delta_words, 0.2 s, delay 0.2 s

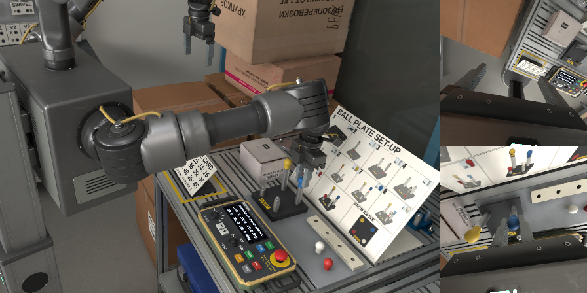R 293 741 1014, 0 100 0, 43 0 -90, 23. L -44 485 1324, 0 100 0, 61 0 -79, 110. Base. Camera 862, 3 53 85, 100 -6 0

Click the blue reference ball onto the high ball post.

R left 1 down 7 tipaway 0 close 23 L right 0 B500500500
